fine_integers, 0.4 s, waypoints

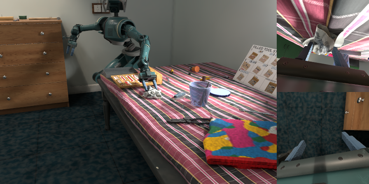R 444 -194 98, 33 -1 -94, 0 -100 0, 110. L 280 916 33, 20 76 -62, -97 24 -1, 60. Base. Camera 1198 2165 575, -51 -79 -34, -84 55 0
44375,-19421,9783,30911,-19,5327,11000,27995,91596,3250,-14389,18328,6910,5983,0,0,0

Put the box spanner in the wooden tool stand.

44359,-19449,10300,30918,-22,5336,11000,26966,86320,18473,-14405,18332,6916,5983,0,3,0
